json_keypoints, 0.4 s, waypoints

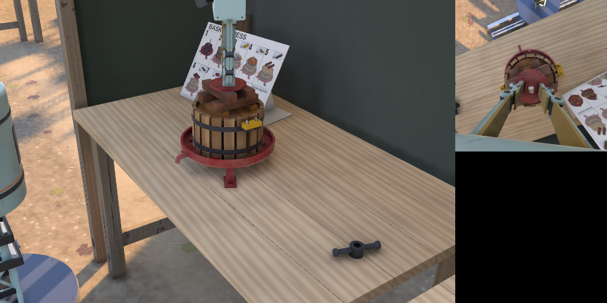R 675 -349 1037, 0 0 -100, 49 87 0, 45. Camera -70 -1513 1531, 47 74 -47, 84 -54 0
{"arm": {"points": [674.8, -348.6, 1157.2, 659.1, -376.9, 1037.2, 690.5, -320.3, 1037.2]}}

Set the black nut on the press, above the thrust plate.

{"arm": {"points": [673.6, -349.9, 1175.6, 658.0, -378.0, 1055.6, 689.9, -321.7, 1055.7]}}
